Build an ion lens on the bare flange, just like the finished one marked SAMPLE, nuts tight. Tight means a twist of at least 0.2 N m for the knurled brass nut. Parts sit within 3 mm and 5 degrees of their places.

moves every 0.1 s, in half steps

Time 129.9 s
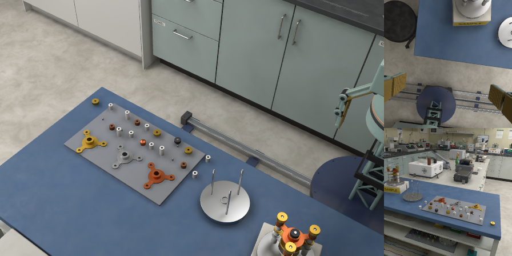C547 R630700434500600500416500555176e678524491

hold
B500498500
B500493502
B500487503
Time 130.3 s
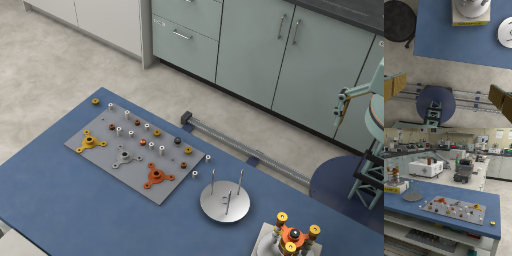C547 R629700435500600500416500555176e677524492

B500480505
B500473506
B500467508
B499461509
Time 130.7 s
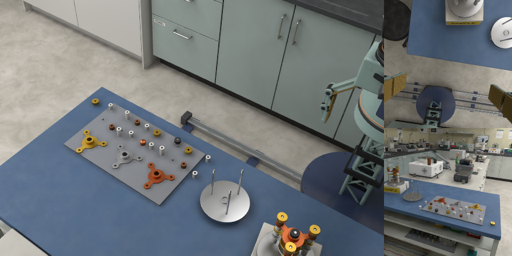C547 R621700440500600500415500553176e669524497

B499456510
B499451511
B498446513
B497443514
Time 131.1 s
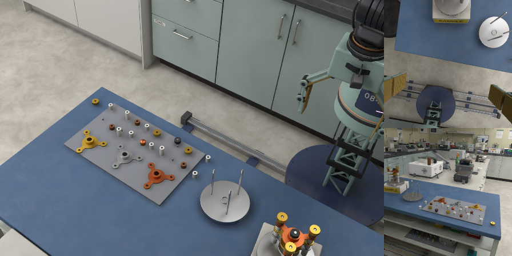C547 R608700447500600500414500550176e653524507

B496439514
B496436515
B495434516
B494433516
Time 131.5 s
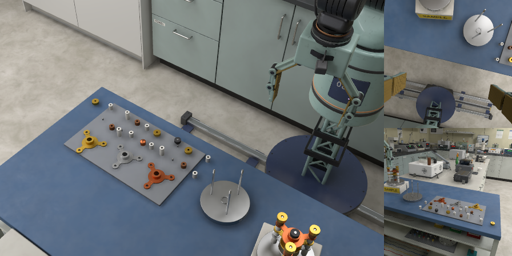C547 R589700460500600500411500546176e633524520

B493431516
B492431516
B491431516
B491433516
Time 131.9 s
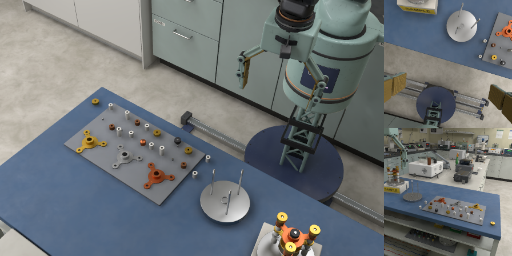C547 R572700471500600500409500542176e611524535

B490435515
B489438514
B490441514
B490444514
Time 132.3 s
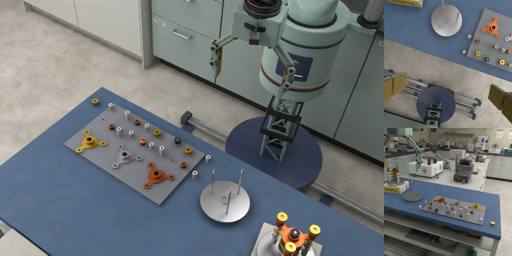C547 R554700483500600500407500538176e590524548

B490448513
B490453511
B491458510
B492464509
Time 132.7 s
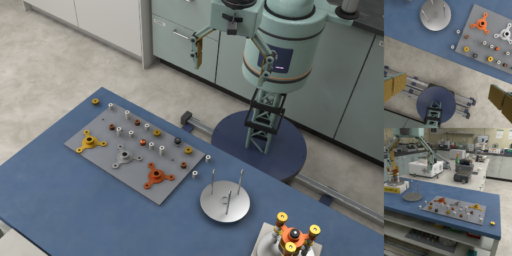C547 R540700494500600500406500534176e575524559

B492470507
B494476505
B496482504
B497488503
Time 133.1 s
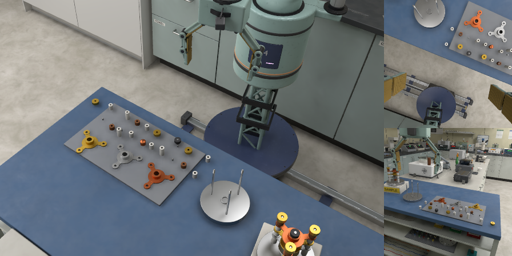C547 R533700498500600500405500533176e566524565

hold
hold
hold
hold
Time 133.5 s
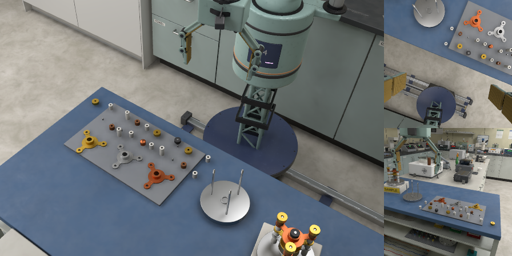C547 R533700498500600500405500533176e566524565

hold
hold
R500502500
R500508500e500508500
R500518500e501520502
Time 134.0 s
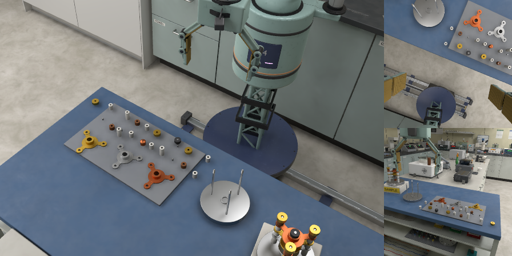C547 R533702498500600500405500533176e565524565

R500530500e501532502
R500540500e500540500
R500550500e499544496
R500554500e496546493
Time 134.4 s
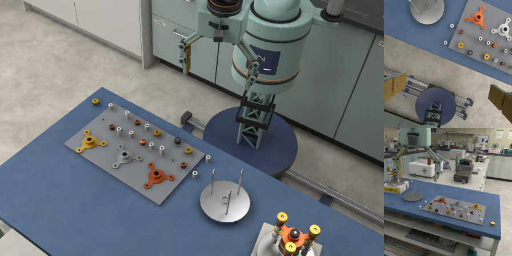C547 R533711498500600500405500533176e565533565

R500548500e497544497
R500540500e501540502
R500538500e501540502
R499542498e500540500
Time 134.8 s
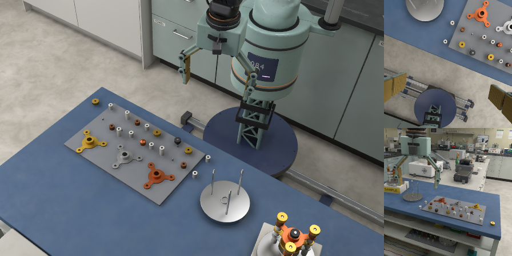C547 R533719498500600500405500533176e565542564

R500540500e500540500
R500540500e500540500
R500538500e501540502
R500540500e501540502
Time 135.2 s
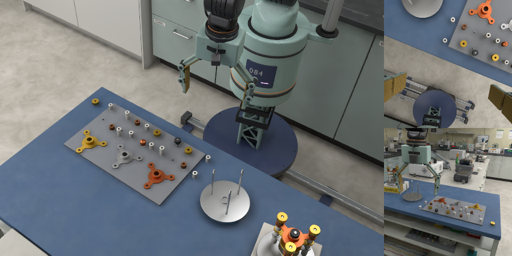C547 R533729498500600500405500533176e565551564

R500540500e500540500
R500540500e500540500
R500540500e501540502
R500542500e500542500
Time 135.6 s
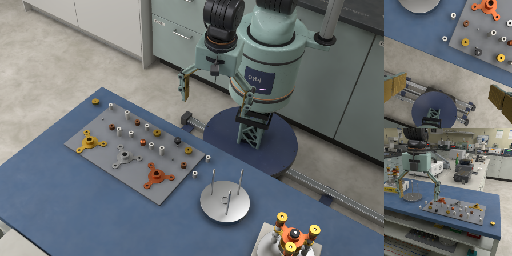C547 R533738498500600500405500533176e565560564

R500540500e501540502
R500540500e501540502
R500538500e503540503
R500532500e504538507
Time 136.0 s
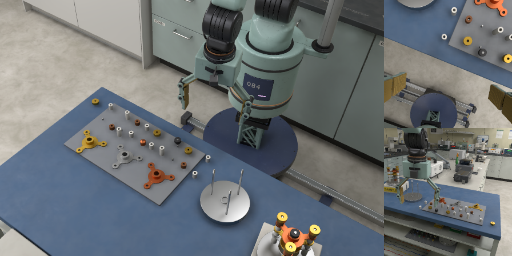C547 R533747498500600500405500533176e565569564

R500520500e505528509
R500508500
hold
hold
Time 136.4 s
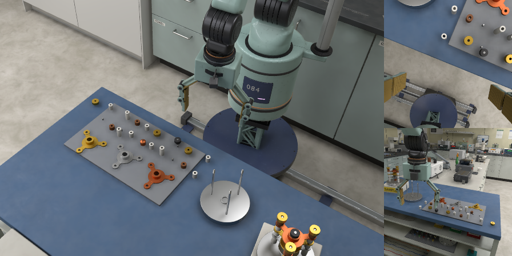C547 R533748498500600500405500533176e566572566

hold
hold
R462488498503484500500
R422472494507468502500
